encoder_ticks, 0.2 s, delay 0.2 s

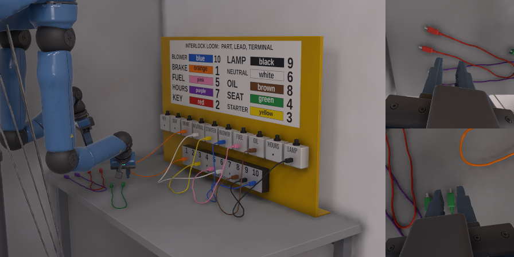R joints -29 -7 102 27 -61 -41, 421 71 50, 30 61 -73, 90 -44 0, 24. L joints 19 -12 132 7 -107 -26, 375 290 135, 25 -4 -97, -17 -98 0, 24. Torso joints 774. Base. Camera -450 -1723 596, 55 82 -18, 83 -56 -2
1721,1969,3208,2352,1358,1581,24,2268,1909,3550,2133,833,1748,24,774,0,0,2048

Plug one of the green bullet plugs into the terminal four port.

1719,1962,3202,2351,1372,1583,24,2268,1908,3551,2133,833,1748,24,774,0,0,2048
